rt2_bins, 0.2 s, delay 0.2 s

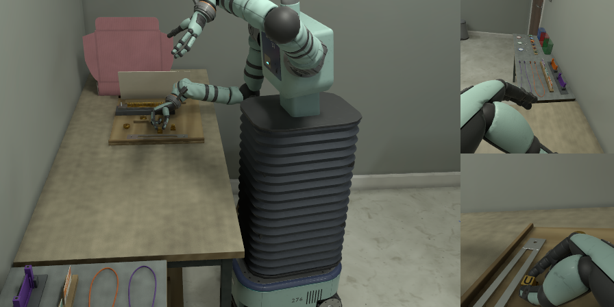R 480 -148 32, 13 80 -59, 99 -16 0, 5, tips 13 26 104, 13 51 106, 5 37 62. L 484 235 458, 76 -17 -63, -2 -97 24, 81, tips 13 10 103, 18 -89 104, 3 -89 105. Base. Camera 718 1663 860, -24 -85 -46, -96 26 2

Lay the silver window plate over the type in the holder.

0 128 128 128 128 128 128 255 128 132 126 129 124 126 128 128 126 128 128 128 128 128 128 0 128 128 128 128 128 128 128 128 128 128 128 128
